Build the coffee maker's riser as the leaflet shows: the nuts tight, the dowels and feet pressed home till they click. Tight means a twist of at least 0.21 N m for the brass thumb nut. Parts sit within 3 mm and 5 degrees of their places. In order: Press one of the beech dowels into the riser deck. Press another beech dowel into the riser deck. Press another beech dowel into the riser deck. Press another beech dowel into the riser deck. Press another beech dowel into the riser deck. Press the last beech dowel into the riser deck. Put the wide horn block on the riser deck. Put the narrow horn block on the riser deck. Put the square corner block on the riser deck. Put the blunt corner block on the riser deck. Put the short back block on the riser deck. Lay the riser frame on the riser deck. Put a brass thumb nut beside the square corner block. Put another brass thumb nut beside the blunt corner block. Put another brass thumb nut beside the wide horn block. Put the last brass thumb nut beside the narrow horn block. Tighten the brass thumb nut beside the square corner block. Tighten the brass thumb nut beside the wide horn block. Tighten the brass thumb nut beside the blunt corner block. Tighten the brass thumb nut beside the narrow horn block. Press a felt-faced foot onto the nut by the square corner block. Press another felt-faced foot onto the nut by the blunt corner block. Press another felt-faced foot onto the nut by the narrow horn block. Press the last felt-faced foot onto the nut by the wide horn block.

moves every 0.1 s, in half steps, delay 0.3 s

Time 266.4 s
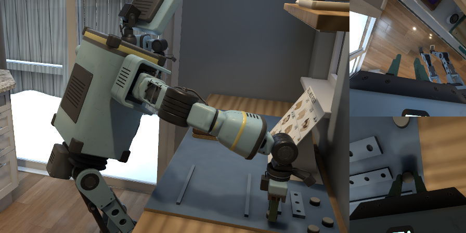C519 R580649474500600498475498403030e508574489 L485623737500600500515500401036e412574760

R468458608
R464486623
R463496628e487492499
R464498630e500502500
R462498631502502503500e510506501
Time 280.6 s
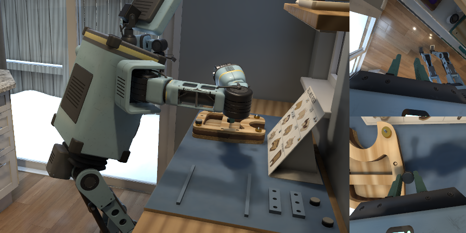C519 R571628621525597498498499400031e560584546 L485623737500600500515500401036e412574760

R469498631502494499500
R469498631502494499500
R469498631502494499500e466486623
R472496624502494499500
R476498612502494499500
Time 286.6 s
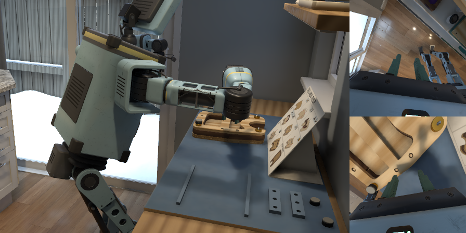C519 R572630618504600505580500441053e558585540 L485622737500600500515500401036e412574760

R526502370489456502500
R529502370489454502500
R529500370488454501500
R531500369488454501500
R531502369487454499500
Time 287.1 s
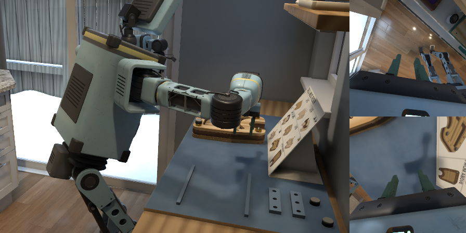C519 R579631582499600495598500479053e545584516 L485623737500600500515500401036e412574760

R532502371489456498500
R533500372489456498500
R537500372488454496500
R544500375489454495500e458496473
R551500375491454494500e467498479
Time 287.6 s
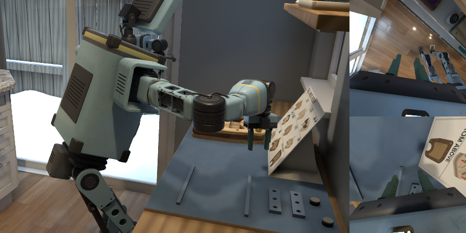C519 R587631546503599485598500521053e530582501 L485623737500600500515500401036e412574760

R558500378490456492500e477502484
R560498381489456491500
R561502383490456492500
R561504383492456491500
R563508389493458490500
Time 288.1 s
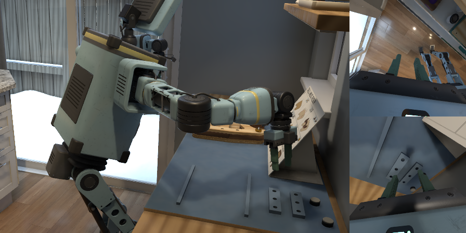C519 R599631511515597480581500559053e519580494 L485622737500600500515500401036e412574760

R559532408494468492500
R552554434496478493500
R536556464497488495500
R521540488
R510522501
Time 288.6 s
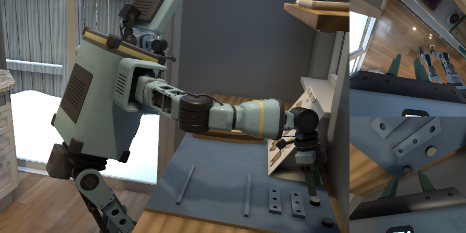C519 R614634480528594481554501584053e522581495 L485623737500600500515500401036e412574760

hold
hold
hold
R500500500
hold
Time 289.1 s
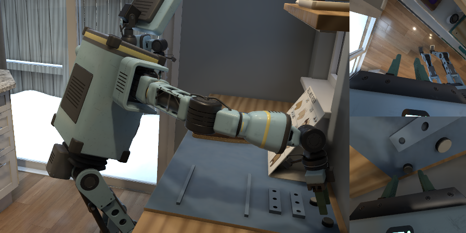C519 R619643475531593481549501587053e527583499 L485623738500600500515500401036e412574760

R502506499
R508516497
R513528494
R516540492
R516542492
R513534494
R507520496
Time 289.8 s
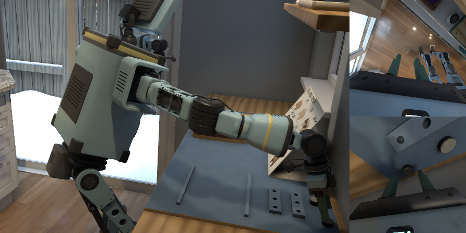C519 R621647474531593481549501587053e529584500 L485623737500600500515500401036e412574760

R503508498
hold
hold
R500500500500500500460
R500500500500500500460
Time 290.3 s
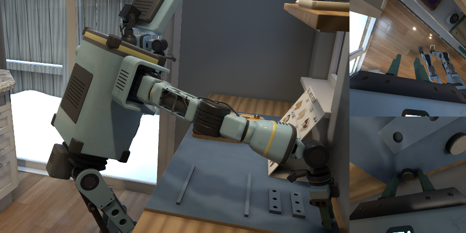C519 R623654473531593481549501587053e534587504 L485623737500600500515500401036e412574760

R500500500500500500460
R500500500500500500469
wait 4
R500484500
R497464502
R484434508
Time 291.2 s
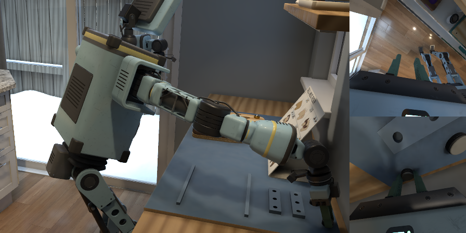C519 R623654473531593481549501587030e534587504 L485623737500600500515500401036e412574760

R471410522
R457410543501498502500
R449428568501498502500
R445456591e445492467
R444482611e456500477
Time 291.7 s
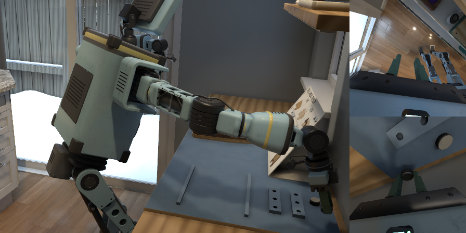C519 R620641475531593481550501587030e528583499 L485623737500600500515500401036e412574760

R441496621e468500485
R439500622e479498490
R440502624e493500497
R446498625
R460500627
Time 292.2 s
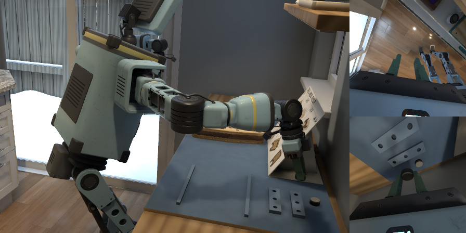C519 R606629500532593481549501587030e514580491 L485623737500600500515500401036e412574760

R478498633
R497500634
R514500633
R520498631
R521498633500502500500e593508582
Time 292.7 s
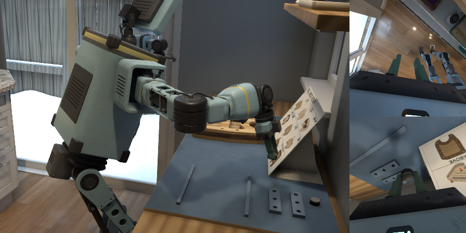C519 R595629534532593482549500587030e519580494 L485623737500600500515500401036e412574760

R521498630e588504593
R522494632e581504600
R522496632e572506606
R522496632e563502609
R521496630
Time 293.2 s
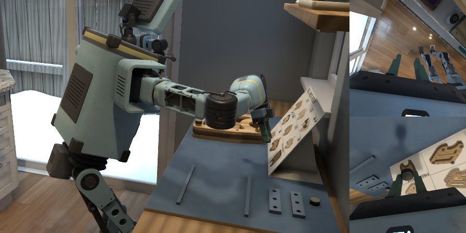C519 R600628570531593482550500587030e544583514 L485622737500600500515500401036e412574760

R521494630
R520496624501500497500
R517498613
R514508579
R508518541
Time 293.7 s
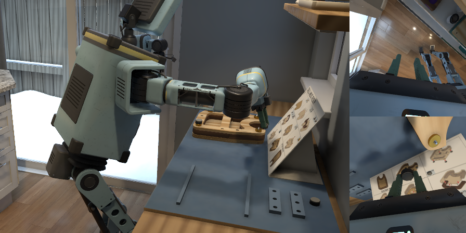C519 R606627606531593482550500587030e560583545 L485623737500600500515500401036e412575760

R502518511
hold
hold
hold
R493506504
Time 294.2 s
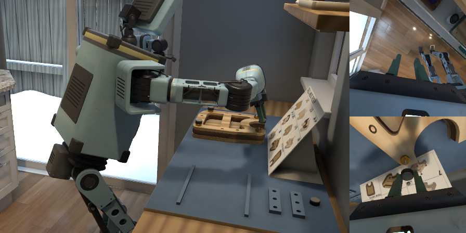C519 R609630624532593482550500586030e563584563 L485623738500600500515500401036e412575760

R487514506
R487524506
R490530507
R493528504
R497520502
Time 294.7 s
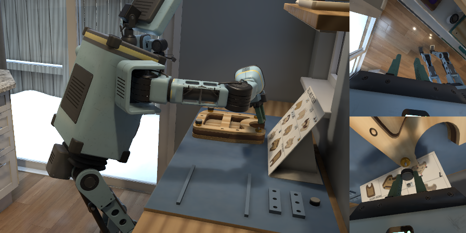C519 R607631625532593482550500587030e563585563 L485623737500600500515500401036e412575760

R500512500
R500510500501500502500
hold
hold
hold
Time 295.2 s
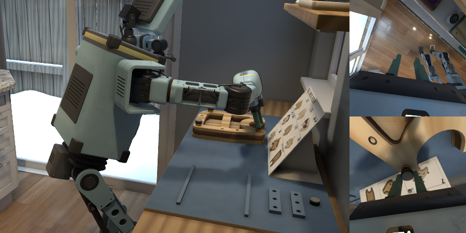C519 R606636625533593482550499586030e563588563 L485623737500600500515500401036e412574760

hold
R499498503
R499496503
hold
hold
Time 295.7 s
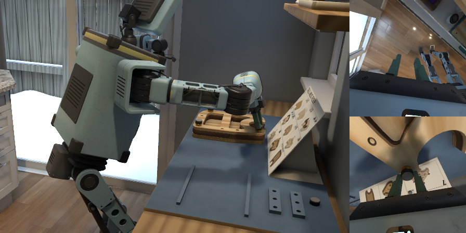C519 R606638625532593482550500586030e563588563 L485623737500600500515500401036e412575760

hold
R498508501
R500516500
R503522501
R503526501
R503528501
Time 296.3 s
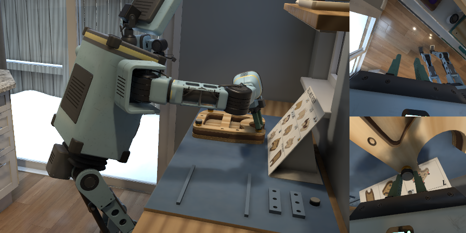C519 R606638625532593482550500586030e563588563 L485623737500600500515500401036e412575760

R502526499499500503500
R501518502
R501510502
R499502503
R498494504
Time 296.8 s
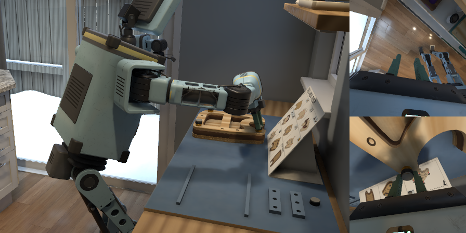C519 R606638625532593482551500586030e563588563 L484623737500600500515500401036e412575760

R498492504
hold
hold
hold
R498496504500500500520
R498498504
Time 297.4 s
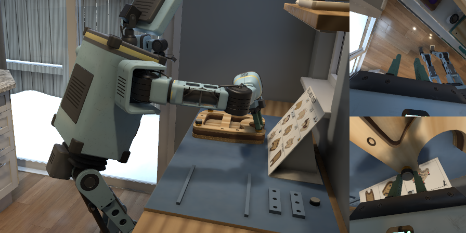C519 R606638625531593482551500586030e563588563 L485623737500600500515500401036e412575760

hold
R501500497
R501486497
R499472491
R495464463
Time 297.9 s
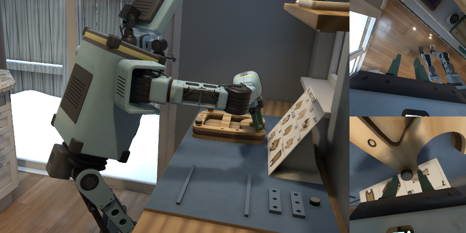C519 R606638626532593482551500586050e563588563 L485623738500600500515500401036e412575760

R492466426499500498503
R488480395498500497500
R483496377
R483502372499500498500
R483502372498498497500
